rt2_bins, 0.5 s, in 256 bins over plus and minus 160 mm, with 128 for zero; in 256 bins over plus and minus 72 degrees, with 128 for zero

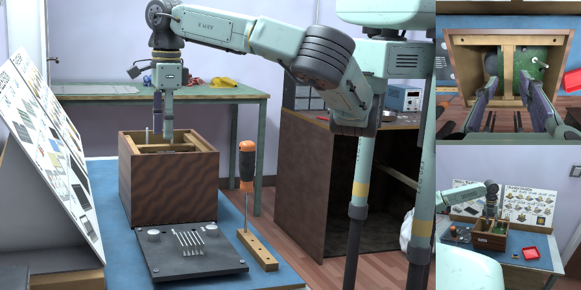R 684 -15 197, 0 0 -100, 4 -100 0, 43. Base. Camera 869 1120 441, -25 -94 -24, -97 25 4

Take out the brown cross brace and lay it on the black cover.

0 128 128 106 128 128 128 184 128 128 128
